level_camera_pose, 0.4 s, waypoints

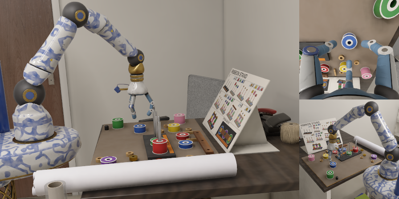R -67 354 1450, -1 100 -1, 43 1 90, 70, tips 0 -43 146, 37 21 147, -37 22 146. Base. Camera 449, -1 20 98, 100 5 0
R483589613499600499543501590070t500500500i500500500m500500500 B500500500

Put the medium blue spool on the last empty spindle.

R483599613500600501544499590070t500499500m501499500
